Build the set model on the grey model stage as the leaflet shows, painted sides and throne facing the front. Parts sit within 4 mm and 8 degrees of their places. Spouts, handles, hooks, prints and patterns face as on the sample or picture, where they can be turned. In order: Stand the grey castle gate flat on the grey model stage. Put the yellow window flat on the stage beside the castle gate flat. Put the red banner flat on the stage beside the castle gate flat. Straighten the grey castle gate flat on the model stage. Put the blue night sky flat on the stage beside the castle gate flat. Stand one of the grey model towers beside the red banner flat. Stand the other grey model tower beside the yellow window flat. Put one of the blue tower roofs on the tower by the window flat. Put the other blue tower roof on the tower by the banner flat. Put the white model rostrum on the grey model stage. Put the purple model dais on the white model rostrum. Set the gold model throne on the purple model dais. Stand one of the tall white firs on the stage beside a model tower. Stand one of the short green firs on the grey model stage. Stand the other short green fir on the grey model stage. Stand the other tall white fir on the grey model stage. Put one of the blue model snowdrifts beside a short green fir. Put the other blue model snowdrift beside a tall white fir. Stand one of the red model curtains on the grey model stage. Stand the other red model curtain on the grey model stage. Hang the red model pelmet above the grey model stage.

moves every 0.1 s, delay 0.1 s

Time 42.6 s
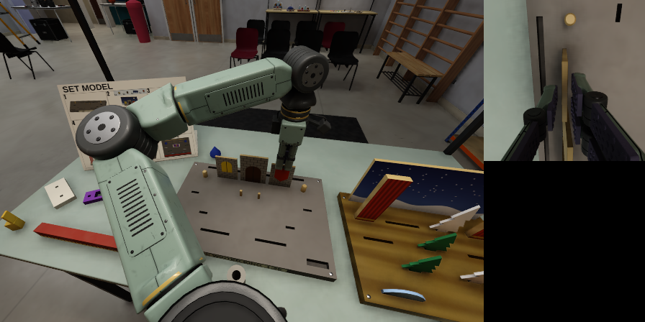C544 R528586344500600500481500402014e445548316

R466471505
R459483506
R461498505e476496476
R468509504e479495477
R481509502
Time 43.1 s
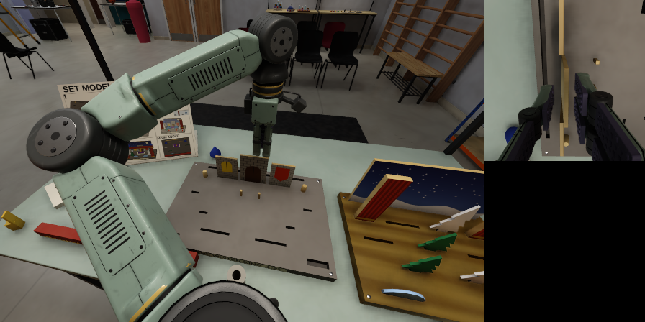C544 R511577347501600500481500402021e436545307

hold
hold
hold
R500500500
R500502500
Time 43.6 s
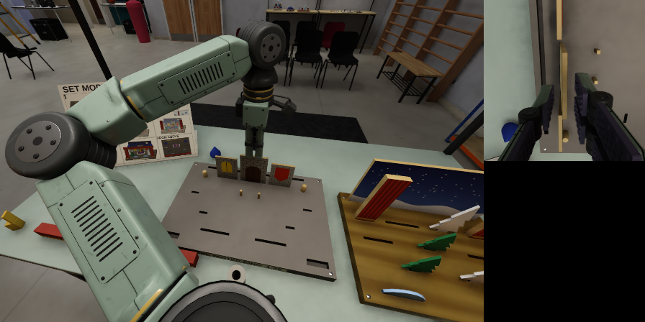C544 R508579347500600500481500402021e433544304

R500508500
R500514500
R500518500
R500517500
R500512500
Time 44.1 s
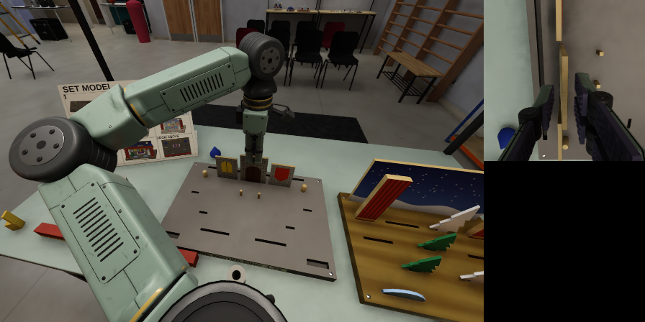C544 R508584347500600500481500402021e432546304

hold
hold
hold
R500500501500500500489
R500500502500500500479
